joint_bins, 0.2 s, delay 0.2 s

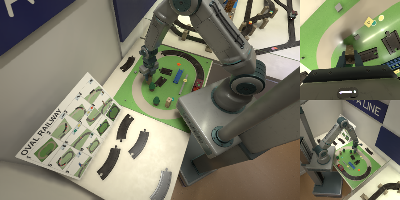R joints -41 46 -10 115 21 21 3, 438 245 861, 0 0 -100, 20 -98 0, 23. Torso joints 613. Base. Camera -109 516 1617, 45 -23 -86, -43 -90 2

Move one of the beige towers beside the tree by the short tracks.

128 128 128 128 128 128 128 139 128 128 128 128
